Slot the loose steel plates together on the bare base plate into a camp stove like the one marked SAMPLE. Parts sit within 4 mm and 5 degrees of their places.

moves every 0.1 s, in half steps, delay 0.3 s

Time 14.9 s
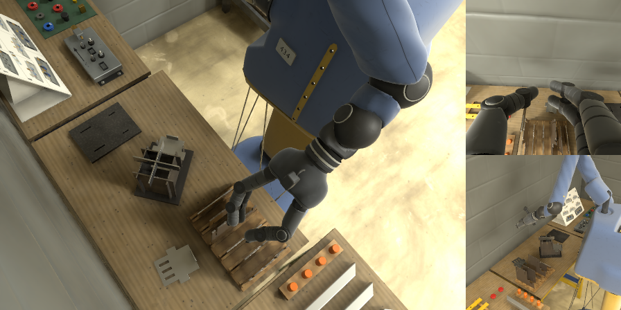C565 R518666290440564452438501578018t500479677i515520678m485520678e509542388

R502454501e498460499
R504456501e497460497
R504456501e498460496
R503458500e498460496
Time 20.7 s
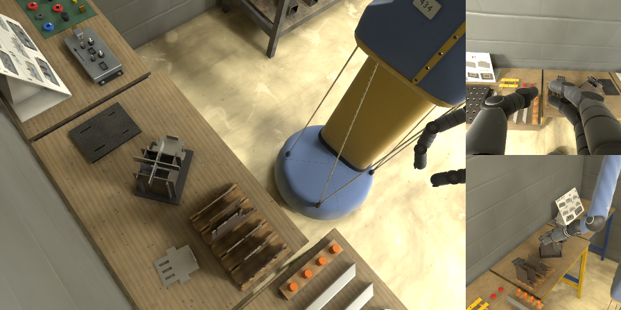C565 R599645313439564453439500579018t500479677i515520678m485520678e592519408

R419574503e433536474
R418572505503500499500e428540474
R420574506504500497500e424544474
R420572504e420546477
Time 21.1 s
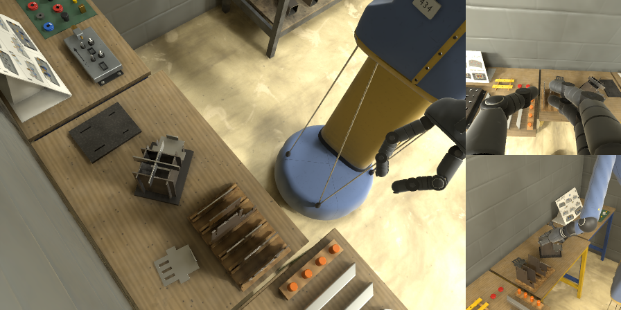C565 R585658313440565453439501579018t500479677i515520678m485520678e581524403

R421574502501498498500e419550479
R421576502502498496500e417554482
R421576502
R421574502503498499500
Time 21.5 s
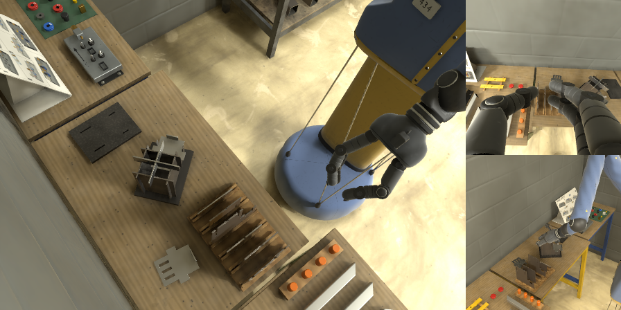C565 R567674314441566454438500579018t500479677i515520678m485520678e566533398

R423576503504498497500
R423576503e417564498
R426578502501498498500e423566498
R428578501501498498500e424568501
